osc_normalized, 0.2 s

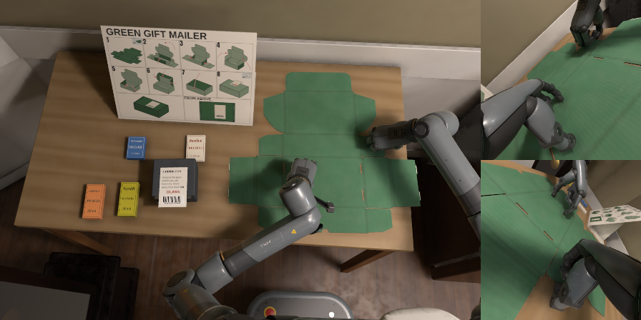R 622 -179 0, 17 1 -99, -2 100 0, 2, tips 17 20 107, 23 32 83, 6 44 75, -13 40 67. L 502 48 17, 0 -1 -100, -97 24 0, 46, tips 17 -4 122, 27 -89 123, 6 -44 75, -13 -40 67. Base. Camera 124 204 1213, 35 2 -94, 3 -100 -2

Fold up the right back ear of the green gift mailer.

[0.000, 0.048, 0.003, 0.000, 0.000, 0.000, 0.96, 0.000, 0.000, 0.000, 0.000, 0.000, 0.000, 0.000, 0.000, 0.000, 0.000, 0.000, 0.000, 0.000, 0.000, 0.000, 0.000, 0.000, 0.000, 0.06, 0.000, 0.000, 0.000, 0.000, 0.000, 0.000, 0.000, 0.000, 0.000, 0.000, 0.000, 0.000, -0.001, 0.000, -0.002]
